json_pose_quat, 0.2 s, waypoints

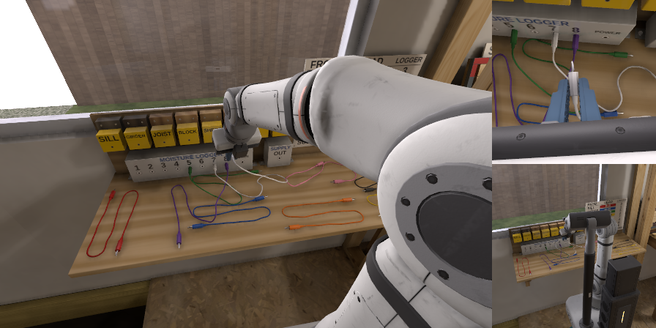R 515 100 152, 49 10 -87, 19 -98 0, 11. Base. Head -9 38. Camera 9 137 514, 78 -12 -61, -15 -99 0
{"arm": {"position": [0.515, 0.100, 0.152], "rotation": [0.025, -0.961, -0.094, -0.257], "gripper": 0.011}, "base": [0.000, 0.000, 0.000], "head": [-0.152, 0.660]}

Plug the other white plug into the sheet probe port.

{"arm": {"position": [0.576, 0.149, 0.158], "rotation": [0.006, -0.966, -0.010, -0.256], "gripper": 0.000}}
